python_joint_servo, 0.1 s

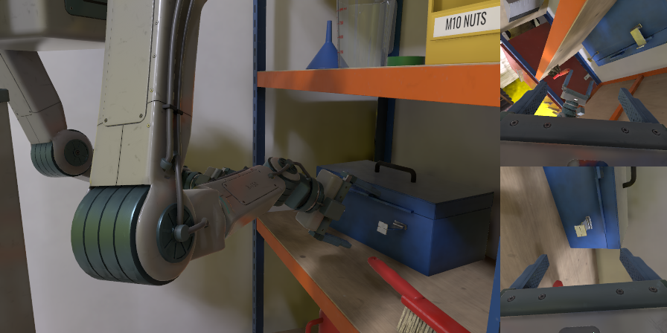R joints -24 9 113 -46 -47 -18, 427 -401 658, 71 -55 -44, 28 -36 89, 110. L joints 15 -9 58 75 -86 30, 520 -61 623, -5 -99 -13, 72 -13 68, 110. Torso joints 660. Camera -362 -594 935, 85 48 -22, 49 -87 0
right.servo_j([-0.427, 0.157, 1.971, -0.812, -0.817, -0.313])
right.gripper.move(0.110)
left.servo_j([0.258, -0.153, 1.015, 1.305, -1.507, 0.522])
left.gripper.move(0.110)
torso.move(0.660)

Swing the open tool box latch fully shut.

right.servo_j([-0.400, 0.171, 1.937, -0.816, -0.795, -0.330])
left.servo_j([0.419, -0.197, 0.694, 1.338, -1.609, 0.414])
